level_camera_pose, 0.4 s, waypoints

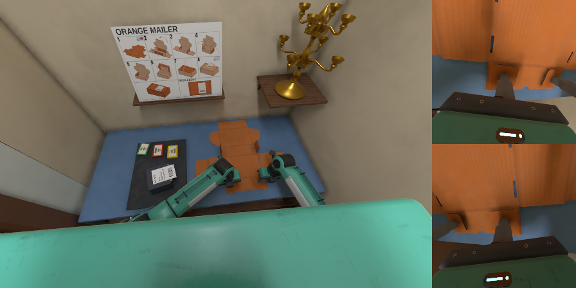R 237 823 323, -27 96 -1, 96 27 11, 0. L 84 822 304, 25 97 4, 96 -26 11, 0. Base. Head -5 56. Camera 1703, 0 83 56, 100 0 0
R559706331473596499596527511000 L521706326525597504596474511000 B500500500 E500500

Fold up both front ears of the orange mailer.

R559706331473596498596527511000 L521706326526597504596474511000
